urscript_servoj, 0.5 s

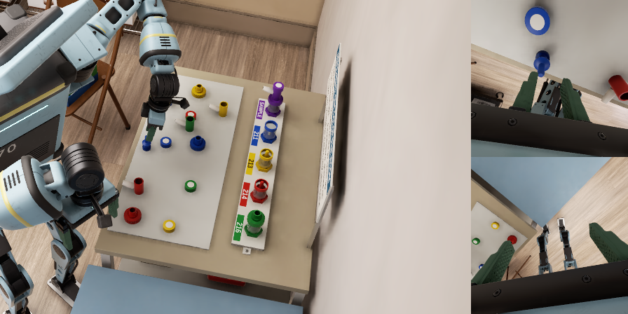R joints 124 15 -76 76 -78 111 -114, 495 -62 426, 0 0 -100, 0 -100 0, 110. L joints 81 114 -100 141 83 -61 73, 152 413 96, -11 -18 -98, 74 -67 4, 34. Torso joints 475. Base. Camera 1117 -453 1534, -38 53 -76, 73 68 11
servoj([2.1577, 0.2558, -1.3178, 1.3240, -1.3643, 1.9456, -1.9982]) # right
rq_move(0) # right
servoj([1.4087, 1.9888, -1.7420, 2.4695, 1.4409, -1.0710, 1.2688]) # left
rq_move(176) # left
set_torso([0.475])
set_base([0.000, 0.000, 0.0000])

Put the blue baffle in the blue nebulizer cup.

servoj([2.1587, 0.2558, -1.3175, 1.3253, -1.3643, 1.9458, -1.9971]) # right
servoj([1.3889, 2.0350, -1.7626, 2.4933, 1.4294, -1.0464, 1.3766]) # left
set_base([0.000, 0.000, 0.0004])
